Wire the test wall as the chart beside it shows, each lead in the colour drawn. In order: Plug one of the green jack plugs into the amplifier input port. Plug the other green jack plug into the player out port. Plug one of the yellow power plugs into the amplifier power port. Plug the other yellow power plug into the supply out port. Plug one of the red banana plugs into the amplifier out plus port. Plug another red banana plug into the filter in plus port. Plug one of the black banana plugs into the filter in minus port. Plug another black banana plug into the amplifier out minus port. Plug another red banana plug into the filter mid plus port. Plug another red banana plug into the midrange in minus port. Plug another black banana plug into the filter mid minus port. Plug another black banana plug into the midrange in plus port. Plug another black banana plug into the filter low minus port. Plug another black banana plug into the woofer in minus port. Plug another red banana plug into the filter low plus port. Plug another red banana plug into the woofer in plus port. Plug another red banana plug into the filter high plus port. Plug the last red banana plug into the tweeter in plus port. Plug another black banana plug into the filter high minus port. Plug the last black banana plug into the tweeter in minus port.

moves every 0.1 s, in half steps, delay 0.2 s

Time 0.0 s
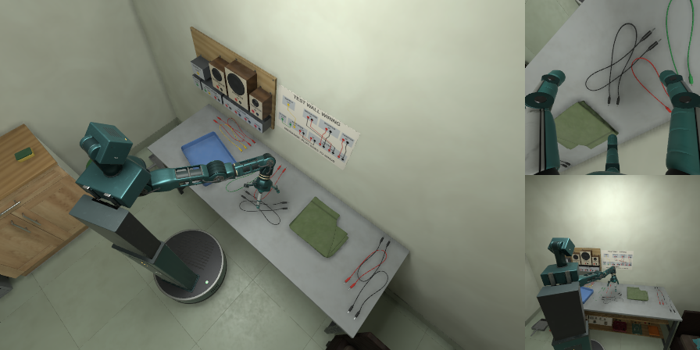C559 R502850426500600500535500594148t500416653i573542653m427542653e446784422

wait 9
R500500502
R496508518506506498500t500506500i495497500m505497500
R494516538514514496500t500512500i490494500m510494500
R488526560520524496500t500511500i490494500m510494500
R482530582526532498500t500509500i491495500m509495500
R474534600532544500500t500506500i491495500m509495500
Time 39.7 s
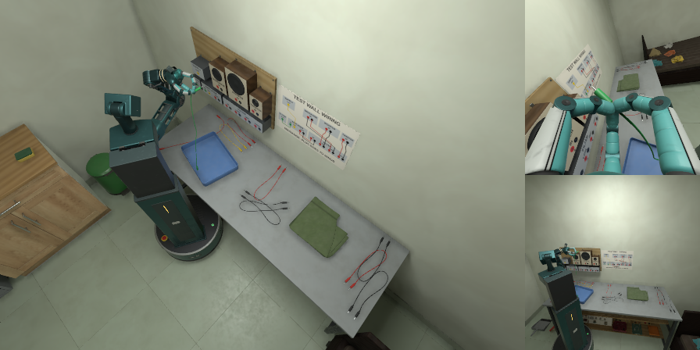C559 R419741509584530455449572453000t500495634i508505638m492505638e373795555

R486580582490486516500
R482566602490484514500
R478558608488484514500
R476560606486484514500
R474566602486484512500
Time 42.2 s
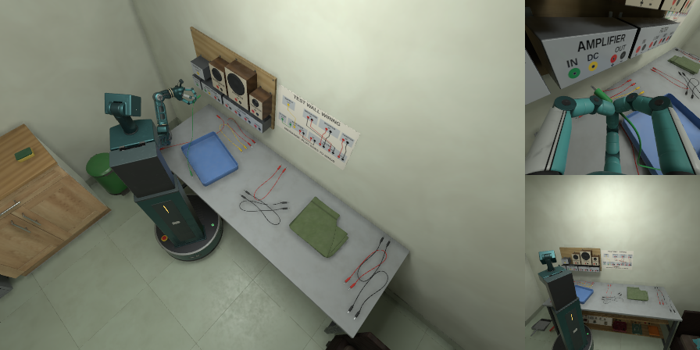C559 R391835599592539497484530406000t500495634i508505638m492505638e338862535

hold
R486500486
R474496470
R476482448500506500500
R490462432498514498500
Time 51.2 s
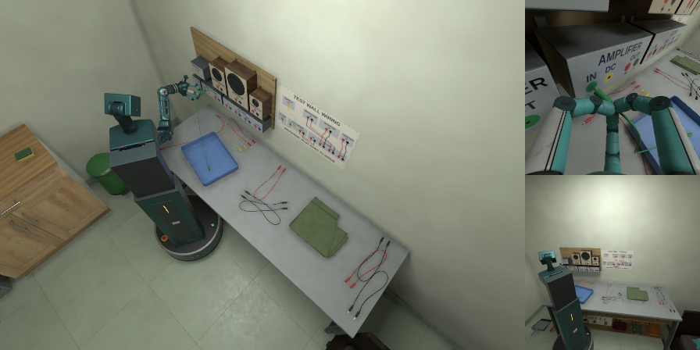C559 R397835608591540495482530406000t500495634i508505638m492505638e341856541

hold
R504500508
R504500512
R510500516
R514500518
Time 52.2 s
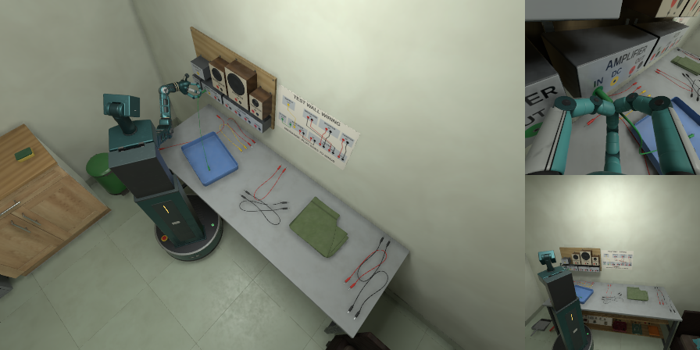C559 R398834611591540495482530406000t500495634i509505638m491505638e342853543

R508504508
R504502502t500514488
R500502500
R498502498
R498502496
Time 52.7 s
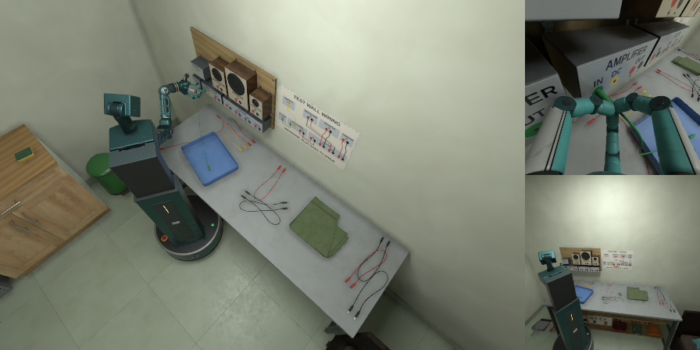C559 R398834610591540495482530406000t500495634i508505638m492505638e342854542

R496502498
hold
hold
R498500500t500514488
Rt500508492i482489481m518489481
R496498502t500496500i496498493m504498493
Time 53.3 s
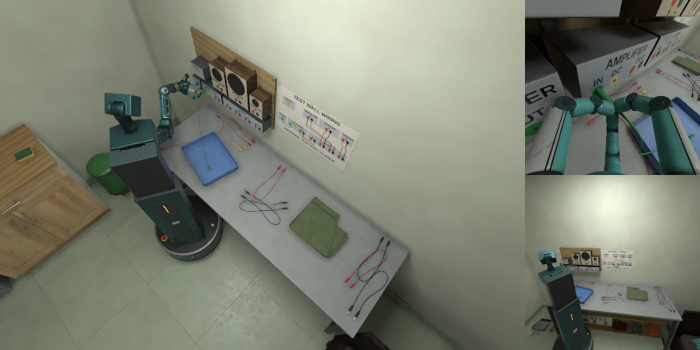C559 R398835610591540495482530406000t500495634i508505638m492505638e342854542

R492496502t500487503i507504498m493504498
R480492502t500487503i509505499m491505499
R466486502i509505501m491505501
R446474500i504503501m496503501
R430466494500502502500
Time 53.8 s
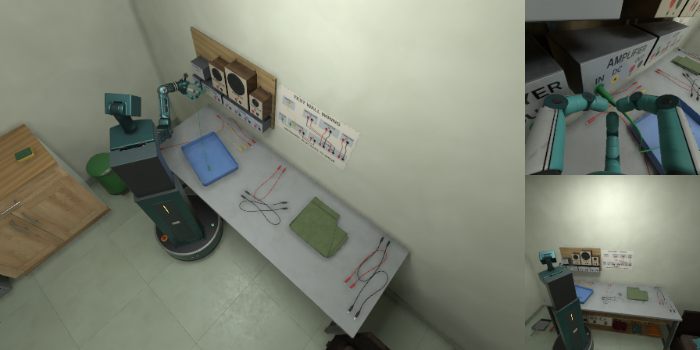C559 R395834611591540495482530406017t500483636i514508636m486508636e341854543

R430458464500506508500i499500500
R442458428500510516500
R462472398502510522500
R480492384502510524500
R496516380500512522500
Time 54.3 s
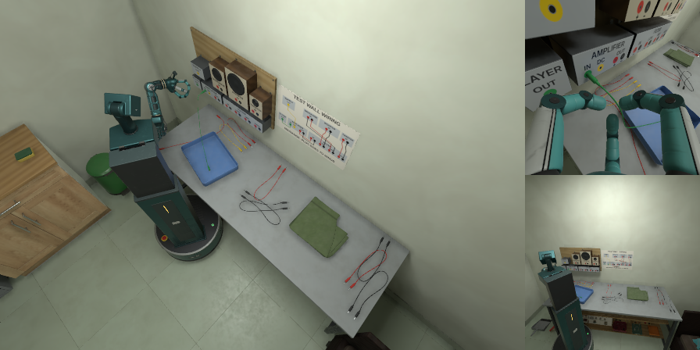C559 R379825601588547492476529407022t500481637i517510636m483510636e332850544

R506536384498514520500
R516552388498514518500
R524560394496516518500
R532568402494518518500
R538572408494518520500
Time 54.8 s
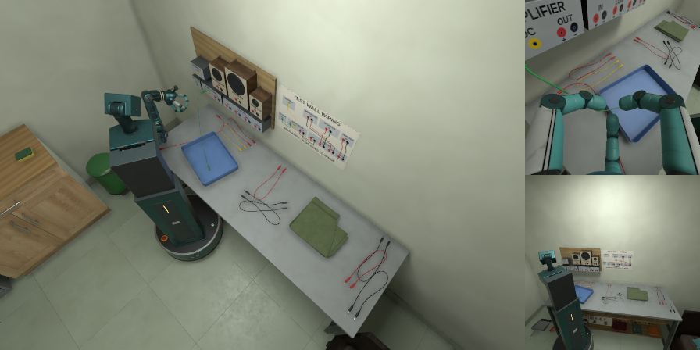C559 R379833570576563485462524410022t500481637i516510636m483510636e332859537

R544578414492518522500
R548580420490518522500
R552582424490518522500
R554584426490516524500
R554584428490518524500
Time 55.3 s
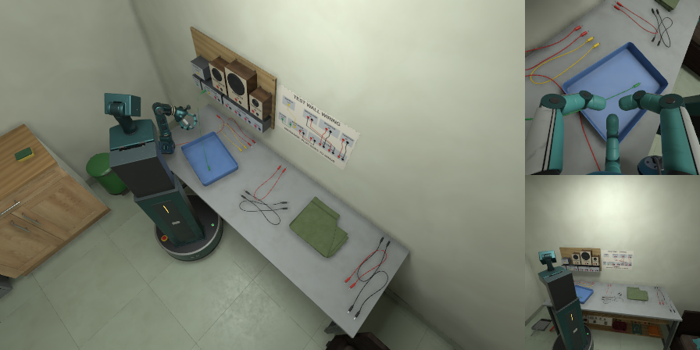C559 R390853547560574469446509416022t500481637i516510636m483510636e343871524

R554582430492518526500
R552582426494520528500
R548580424494520528500
R530576428494518526500
R510568434494514524500
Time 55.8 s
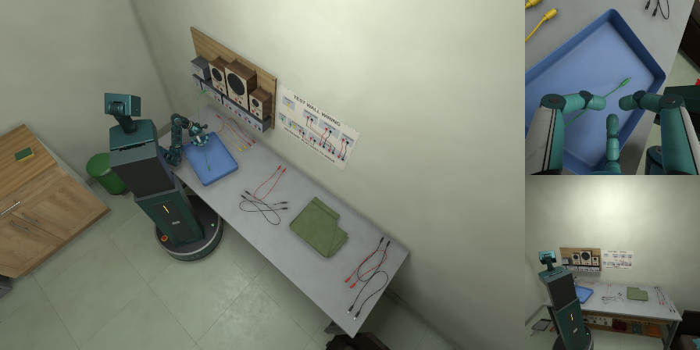C559 R403876527534583455432488427022t500481637i516510636m483510636e354879506

R498554450496508516500
R498540468498504508500
R498522484
R500508494
hold
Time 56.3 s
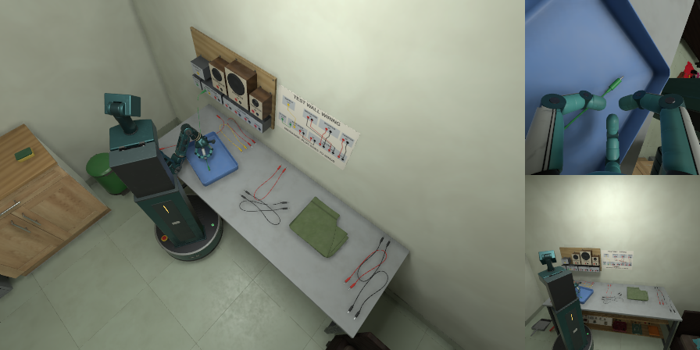C559 R405891513516585449429474435022t500481637i516510636m483510636e354882493

hold
R504510496500496500500
R506520490500494500500
R508526486498492502500
R508528484500490502500
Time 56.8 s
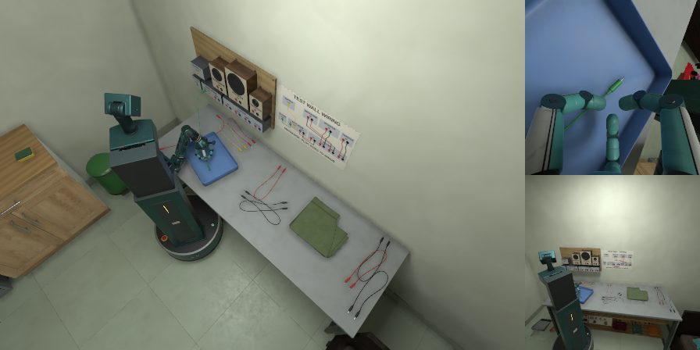C559 R406892512517585450430474433022t500481637i516510636m483510636e353883492

R508528484500492500500
R508526486500496500500
R506522488
R504516490
R500514490
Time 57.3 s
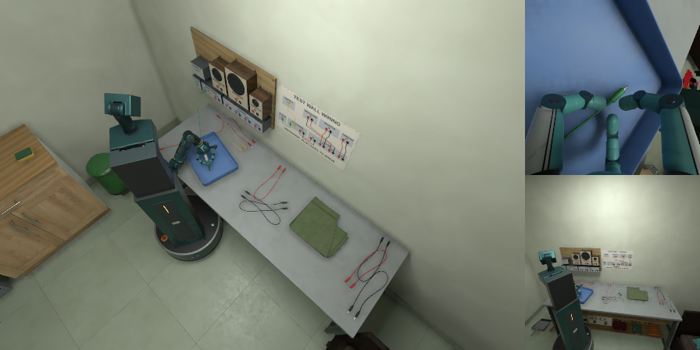C559 R408900508519584450434473430022t500481637i516510636m483510636e350884485

R500514492
R498514494
R498512494
R498510494
R498508494
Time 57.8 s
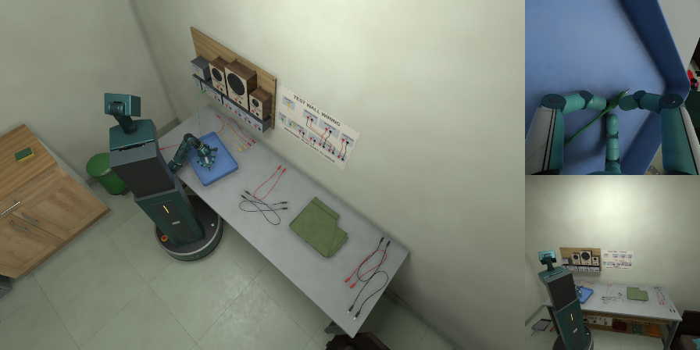C559 R408903506519584450434473430022t500481637i516510636m483510636e347885482

hold
R498504498m500500501
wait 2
R500502500t500505500i496498500m504498500
hold
R502502502t500505500i496498500m504498500
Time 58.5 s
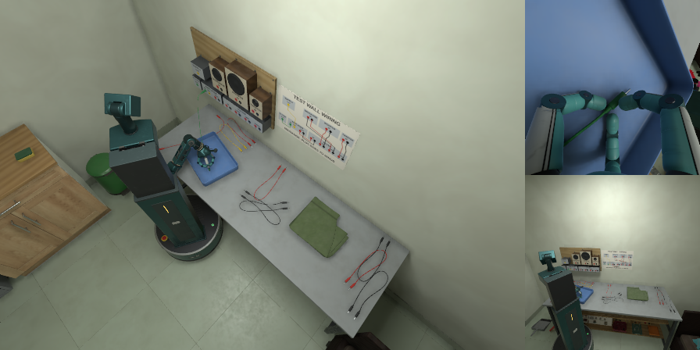C559 R408904506519585450434473429021t500481636i516510636m484509636e346885481

Rt500504500i496498500m504498500
R500502500t500504500i496498500m504498500
Rt500504500i499500500m504498500
Rt500502500m499500500
Rt500503497i495497496m504497496
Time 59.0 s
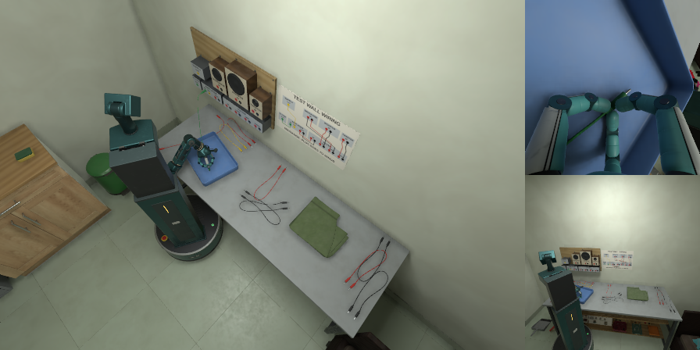C559 R408904506519585450434473429008t500488636i512507636m489506636e346885481

Ri495497497
Rt500503497i495497497m506497496
R500502500t500504498i497498500m506496496
Rt500505497m507496495
R500498500m508495494
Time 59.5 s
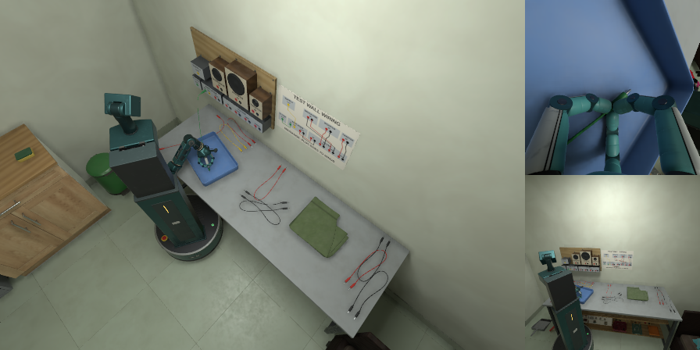C559 R408905506519585450434473429005t500489636i509505634m490506636e346885481

R500482500t500506496i497499500m509495493
R502460502t500506495m509494492
R506438510502496496500t500507495i496498499m510494492
R506426524502490494500t500507494i496498497m510493491
R490434558502476492500t500508494i495497497m511493491
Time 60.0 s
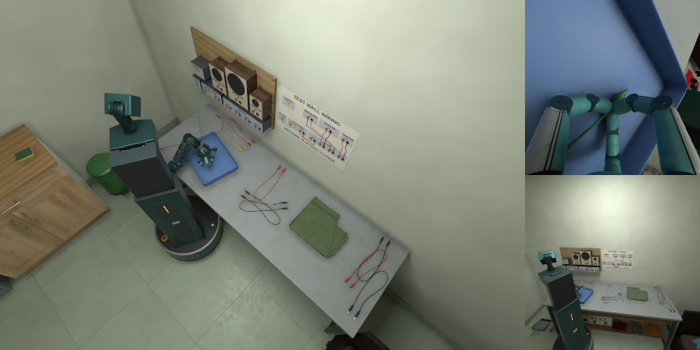C559 R408901506519585450434473429004t500489637i508505635m490506637e348885483

R470450590502462492500t500509494i491495494
R452466606502454492500i493496495m512493491
R440476606502452494500i493496494
R434476602504454494500t500510493i492495494m513492490
R432470598506456494500i491495493m514492488
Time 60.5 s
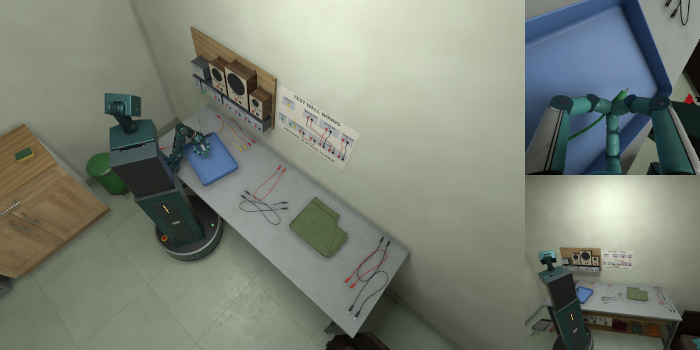C559 R403885523537584460453479414001t500490636i505503633m491505636e352883494

R432464596508458494500t500511492m515492488
R430460594510458496500t500512492i490494492m515491487
R430456594512456498500t500512491i489494491m516491486
R432454592514454500500t500513491m517490486
R432450588516452502500t500514490i488493490m517490485
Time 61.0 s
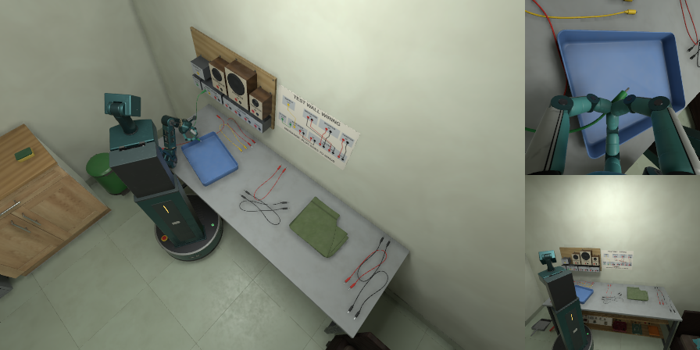C559 R386877550554582483490486402001t500490637i505503633m491505637e346880504

R432446586516450502500t500514489i488493489m518490484
R436440584518448502500t500515489i487492488m519489483
R442434582518446502500t500515488i486492487m519489482
R454426582520444502500t500516488m520489482
R466424582520442500500t500516487i485491486m521488480
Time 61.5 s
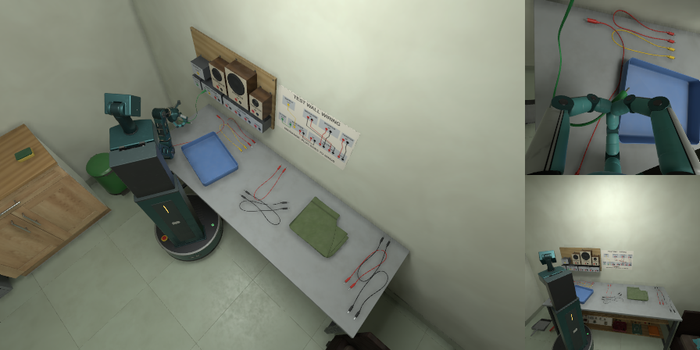C559 R368863575554582519534499406001t500490637i505503634m491505637e342874518

R486428580518440498500t500517486i484491485
R506436576516440496500m522487479
R526444570516442498500t500518486i483490484m522487478
R540452566516446500500t500518485i483490483m523487477
R554462564514458502500t500519484i482490482m523487476
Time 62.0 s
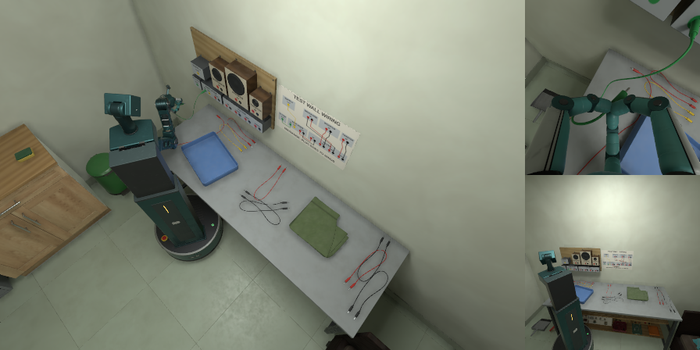C559 R360844597535575556577511437001t500490637i505503634m491505638e350864532

R560472562512470502500m524486475
R554484554508484502500t500520483i481489481m524486474
R542494540i481489480m525486474
R522500520
R506500506t500519484i482490482m523487476
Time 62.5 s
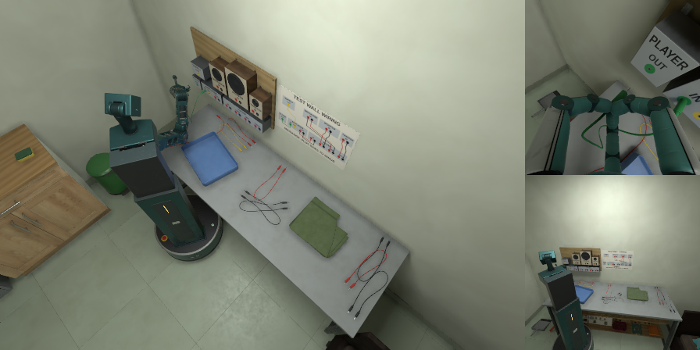C559 R371835614513569572593516467000t500490637i505503634m491505638e367855536

R500500500t500516487i486492487m520489481
Rt500515488i486492488m519489482
hold
R508500506502502500500
R516500514502502498500
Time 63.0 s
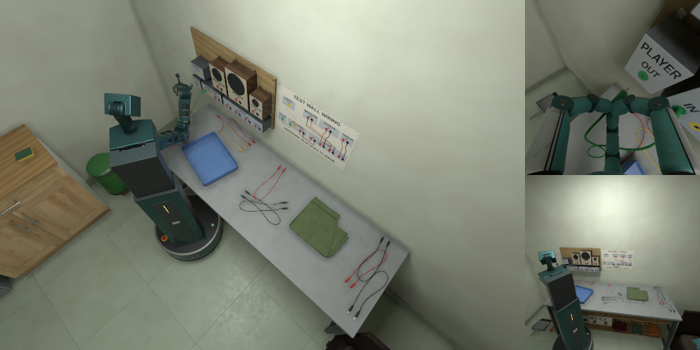C559 R374834617513568572593516468000t500490637i505503634m491505638e368853537

R520500518502502496500
R520500520504502496500
R518500518
R516500516502502500500t500516488
R512500512
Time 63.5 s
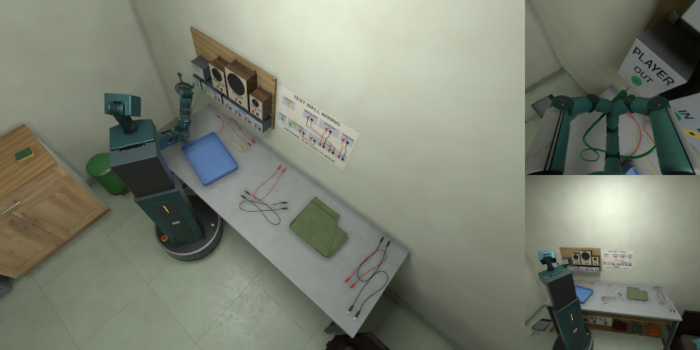C559 R378835620515567573593515466000t500490637i505503634m491505638e369853537

R508500510
R508498508
R506500508i486492487
R504500504
Rt500517486i484491485m521488479
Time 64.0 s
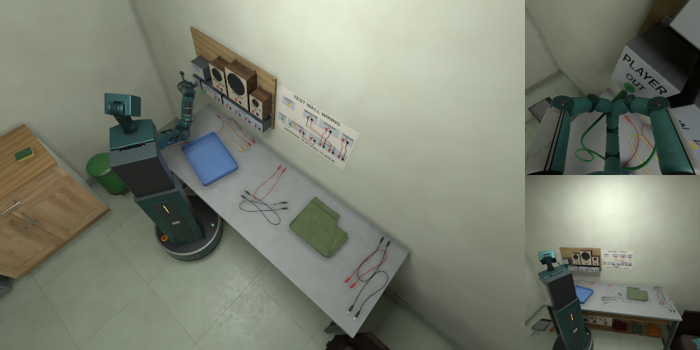C559 R381835624516566573593516466000t500490638i505503634m491505638e371851538

Rt500519484i482490482m523487476
Rt500521482i480489479m525486473
R504500504
R506500506
R510500510
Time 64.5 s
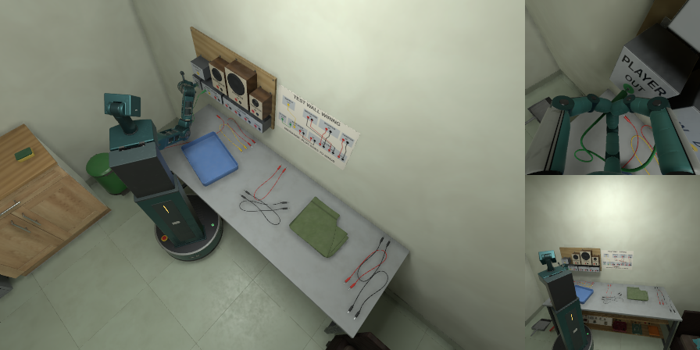C559 R381835624516566573593516466000t500490638i505503634m491505638e371851538

R514502514
R516502516
R518500516i481489480
R518502516
R516504516
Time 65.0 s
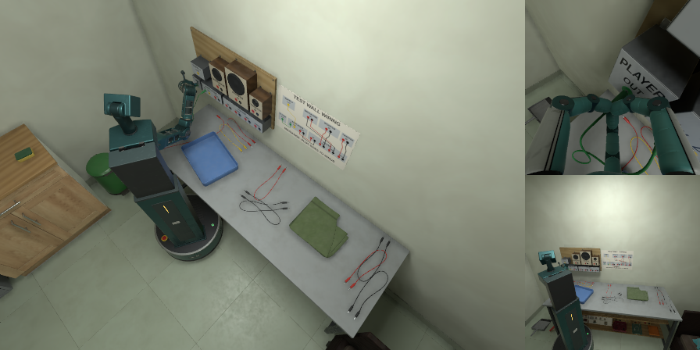C559 R382834625515566573593516466000t500490638i505503634m491505638e371849539

hold
hold
R508502506
R502502502
R500502498
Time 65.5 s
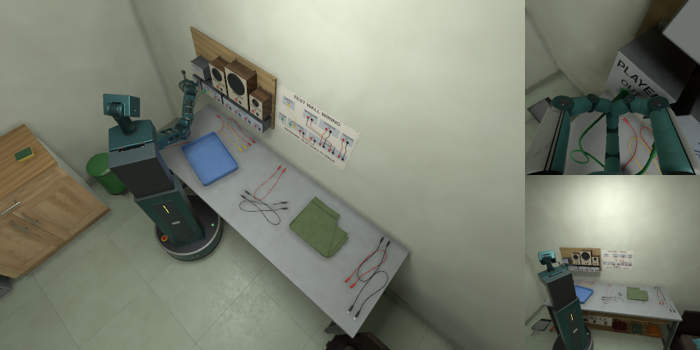C559 R383834626515566573593516466000t500490637i505503634m491505638e372849539

R498502496
R496500496
Rt500519484i482490482m523487476
R496500498t500521482i480489480m525486473
hold
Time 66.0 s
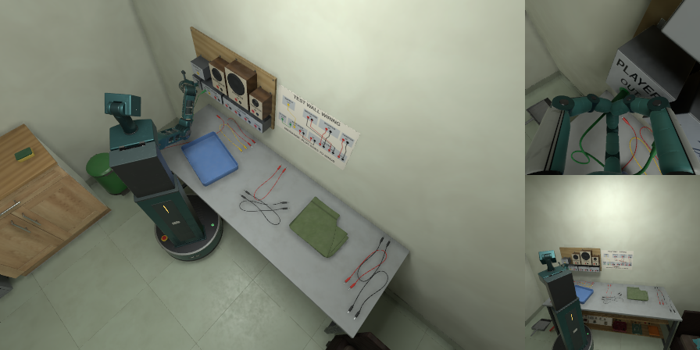C559 R383834626516566573593515466000t500490638i505503634m491505638e371850539

Rt500520482i481489480
Rt500514487i487492487m518489481
R498498498t500501495i500500497m505497492
Rt500492499i510506502m494504498
R496494494t500490499i511507502m492505498
R494486484t500490501i510506503m491505500
R494476472t500496500m495503501
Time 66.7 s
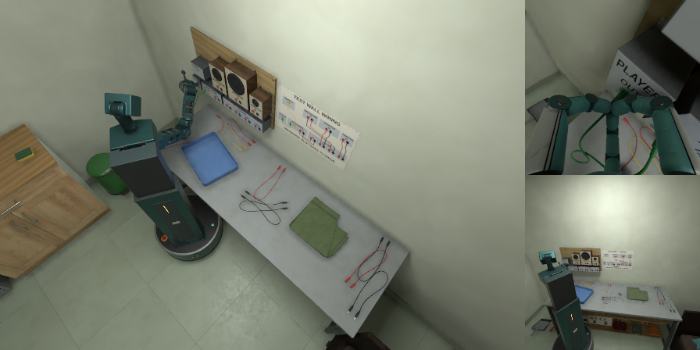C559 R383834626516566573593516466008t500486636i509505634m489506635e371849539

R494460454m499501501
R496448436498504502500t500501500
R518454416494518504500
R544468404492532506500
R566494404492544508500
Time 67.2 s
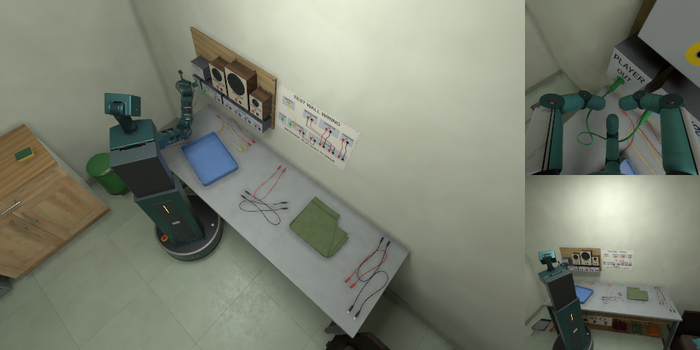C559 R382825614517566573592516463022t500480636i516510636m483510636e373848539

R576518410492550510500
R578540416492550510500
R576556420490548508500
R570568426488544506500
R564578430486542504500
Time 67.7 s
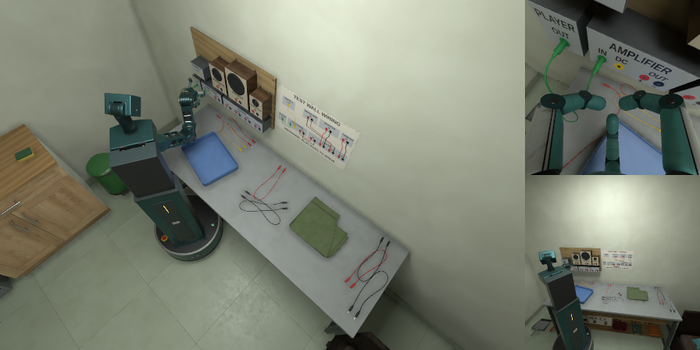C559 R401828589538573557568519429022t500481636i517510636m483510636e380852531

R556586432480542504500
R550590436476540504500
R546594440472536504500
R544600444468532504500
R544604450464526504500
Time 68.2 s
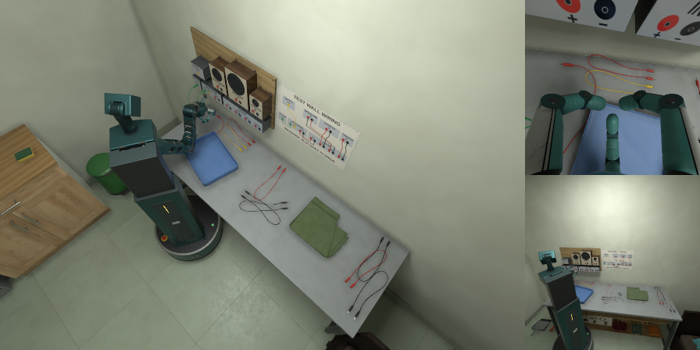C559 R417851570551582527536508407022t500481636i517510636m483510636e377864519

R546604454460522506500
R554602458462524508500
R564592464466530508500
R580566476476544504500
R594536488488554498500
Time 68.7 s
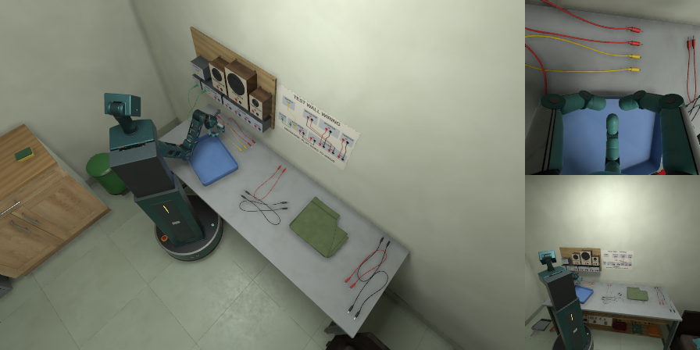C559 R430878556547587485513477404022t500481636i517510636m483510636e374870513

R594520492502554492500
R584520492508544488500
R558528488508524490500
R532532488
R512522492
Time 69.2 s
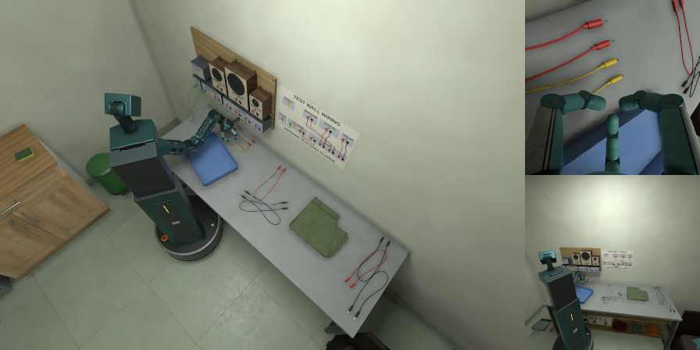C559 R452888552537585462472471408022t500481636i517510636m483510636e382863516

R502508498
hold
R500498500500500500500
hold
R502500500500502500500
R506512498500506500500
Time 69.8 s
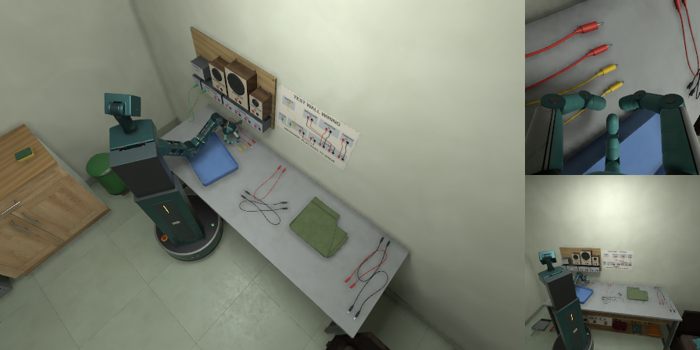C559 R455892550538585463471473408022t500481636i517510636m483510636e383864514

R510524492500512500500
R514532488502518500500
R516534488502520500500
R514534488500516500500
R512532486500508500500
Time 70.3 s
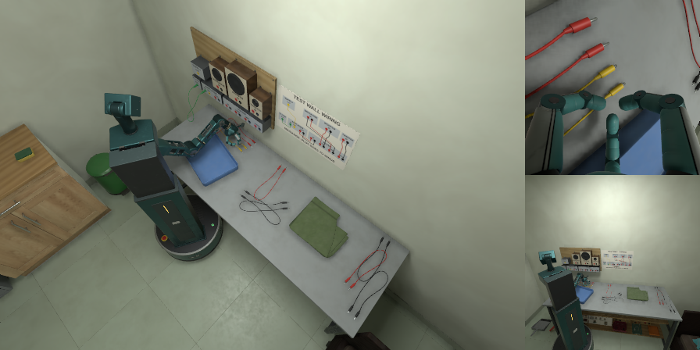C559 R457897548534585459461473412022t500481636i517510636m483510636e383864514

R510524488
R506520490
R504512494
R502508496
R502504498
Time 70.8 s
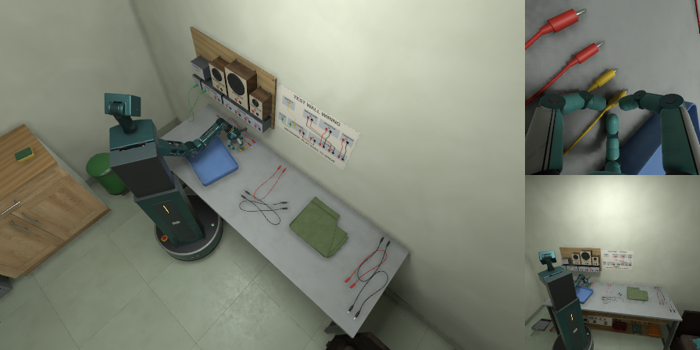C559 R460904545531585457457473414022t500481636i517510636m483510636e385864513

hold
Rt500501500
hold
hold
hold
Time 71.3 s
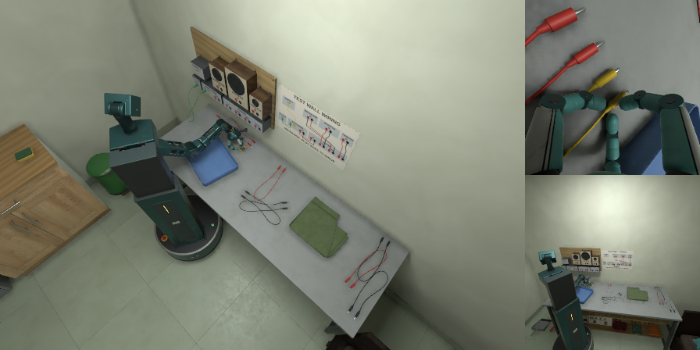C559 R460905545532585458457473414022t500481636i517510636m483510636e384864512

Rt500505500i496498500m504498500
R500502498
R500504498i496498500m504497500
R500504500t500504500i496498500m504497500
R500504500i496498500m504497500
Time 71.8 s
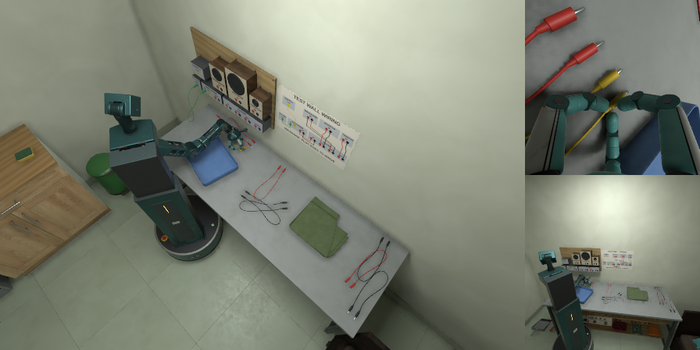C559 R460905545532585458457473414014t500486636i514508636m486508637e384864512

R500506500t500504500i496498500m505497500
Rt500502501i496497500m502499500
R498504498t500503498i495497497m506497496
Rt500504497i495497497
Ri495497497m507496495
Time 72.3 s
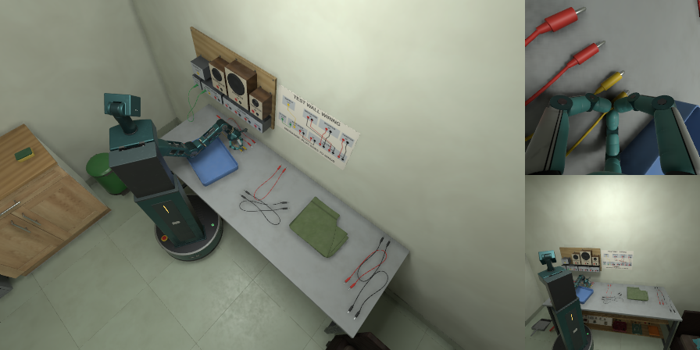C559 R460905545532585458457474414006t500489637i510506636m490506638e384864512

Rt500505497m507496495
Ri496498498m508495494
Rt500506496i496498498
Rt500506496i496498498m509495494
Rt500507496m509495493
